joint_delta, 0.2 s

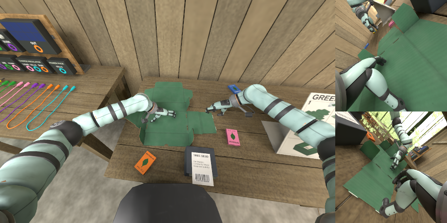R joints 47 62 -44 83 136 -73 -52, 512 -248 58, 3 18 -98, 12 98 18, 29, tips 13 11 91, 13 68 92, 5 37 63. L joints 60 35 -60 82 94 -58 -14, 515 25 -2, 1 -2 -100, -23 97 -2, 81, tips 13 31 89, 18 -110 90, 3 -110 91. Torso joints 222. Base. Head 0 44. Camera 149 -1 558, 61 0 -79, 0 -100 0

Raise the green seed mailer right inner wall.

R463498509488502501461499t500501500i500500500m500500500 L505490489481500487505500t500499501i500499500m500514507 B500500500
